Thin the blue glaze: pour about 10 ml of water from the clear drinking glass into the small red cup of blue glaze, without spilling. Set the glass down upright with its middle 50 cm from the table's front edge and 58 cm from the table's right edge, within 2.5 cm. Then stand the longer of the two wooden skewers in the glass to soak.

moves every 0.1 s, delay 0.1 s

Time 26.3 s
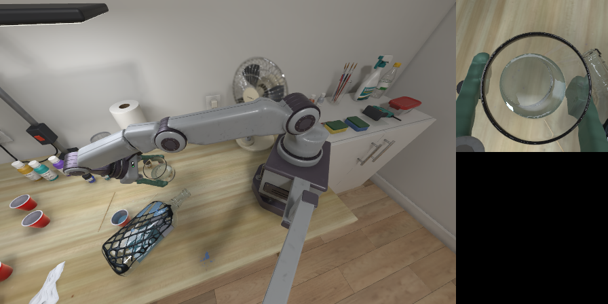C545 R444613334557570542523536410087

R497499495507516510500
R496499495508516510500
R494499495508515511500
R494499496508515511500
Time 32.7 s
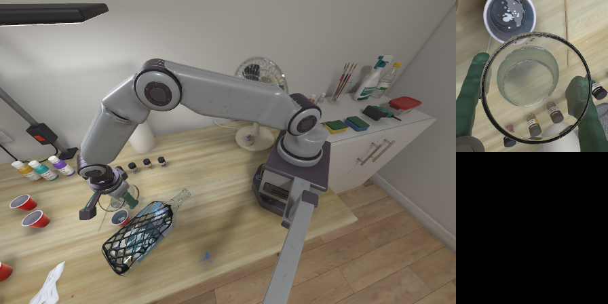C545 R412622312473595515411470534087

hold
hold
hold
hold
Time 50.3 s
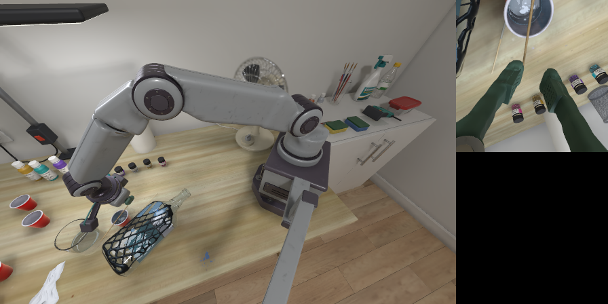C545 R416616308475593527414466539035

R487487479478518508540
R485490480478519508540
R484492479479519507525
R483494478479519507500
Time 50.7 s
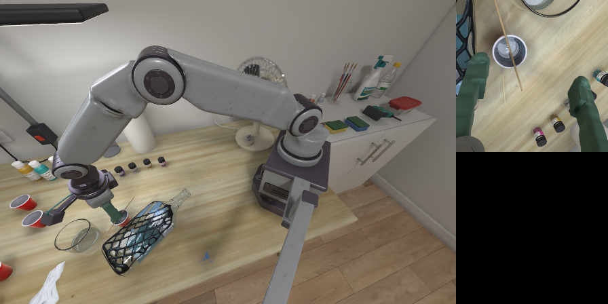C545 R411612301470595507431473567099

R482495477478519508500
R481494477479518508500
R481494477482515508500
R481495478485511508500
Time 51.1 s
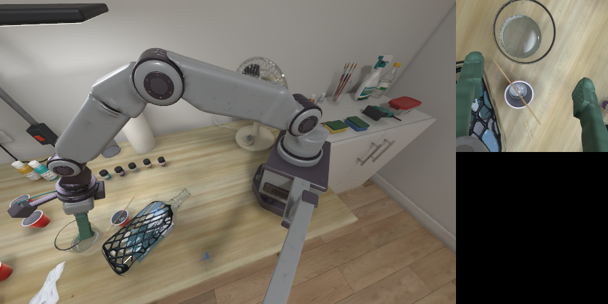C545 R402609289457589486457493590100

R487499484490506506500
R493501490495503503500
R497501495
hold
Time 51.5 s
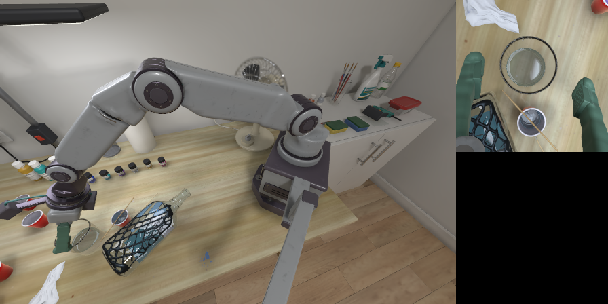C545 R398609285451585481463500593100

hold
hold
R499504500500500501500
R498510500
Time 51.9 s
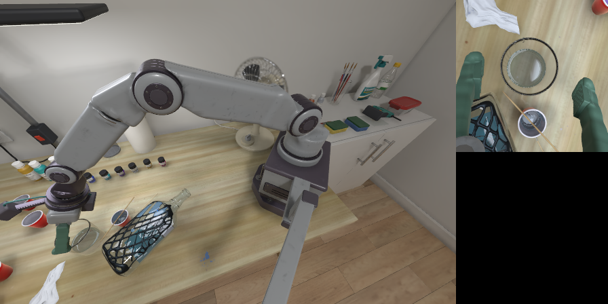C545 R397609285451585481463500593100

R496519498
R494525497
R493532497
R492533497
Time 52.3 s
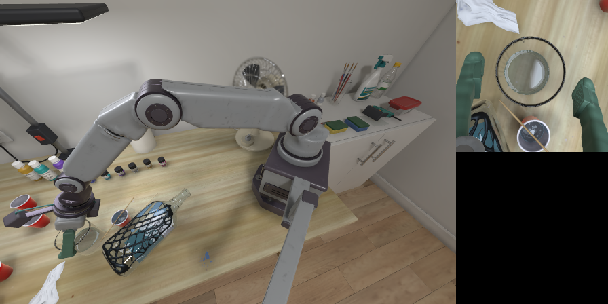C545 R395618284450585481463499593100

R494527497
R496519498
R497510499
R498505500
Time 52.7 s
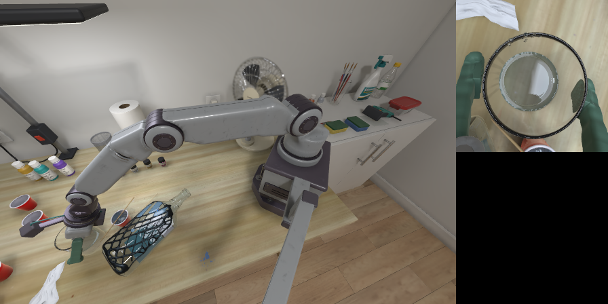C545 R393629283450585481463499593100

hold
R500501500
R500500500500500500460
R500500500500500500460
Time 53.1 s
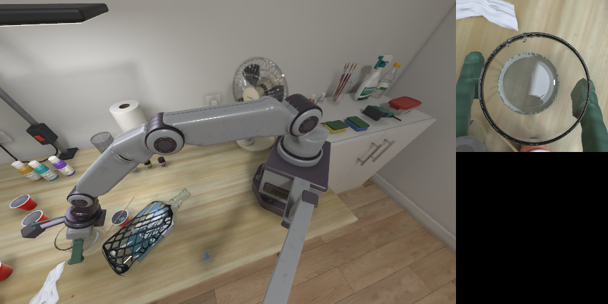C545 R393630283450585481463499593100

R500500500500500500460
R500500500500500500467
hold
hold
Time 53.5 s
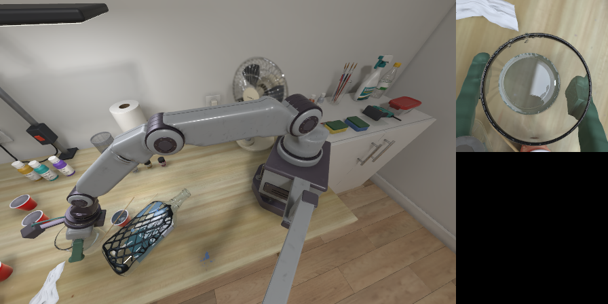C545 R393629283450585481463499593086

hold
hold
R500496501
R499490501
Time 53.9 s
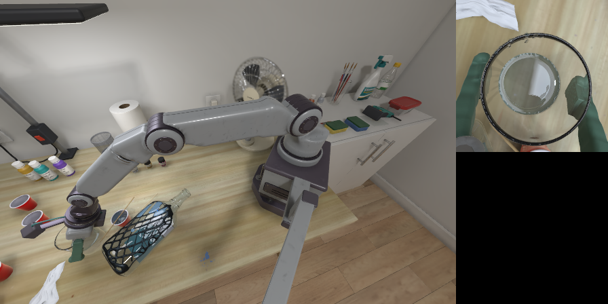C545 R393629283450585481463499593086

R495478501500501502500
R495469502500503503500
R502462506500505501500
R510461511500506498500
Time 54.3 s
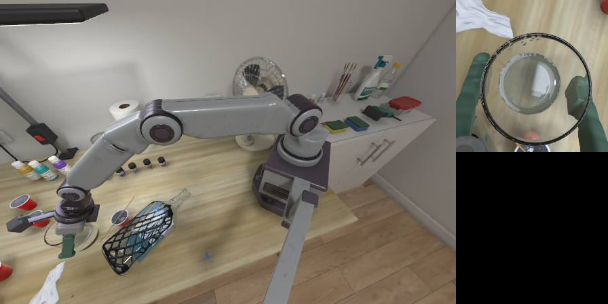C545 R392617284448583483467499594086

R514468521500507498500
R516475531500508499500
R518485538500509499500
R520492542500509499500
